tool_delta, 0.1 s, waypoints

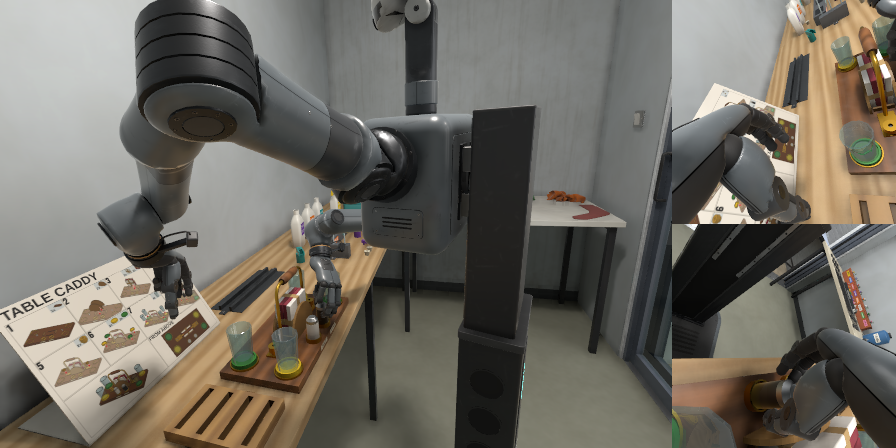R -66 471 833, -31 94 -13, 46 3 -89, 44, tips 17 16 124, 26 76 125, 6 77 125, -13 40 64. L -343 316 622, 0 100 0, 22 0 -98, 72, tips 17 -2 123, 28 -90 125, 6 -91 124, -13 -40 66. Base. Camera 545, -2 27 96, 100 6 0

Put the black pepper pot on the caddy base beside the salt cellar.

R500500500500500500501t500500500i500500500m500501500r500500502 L500501500500500501501t500501500i500501500m500500501r500500500 B500500500
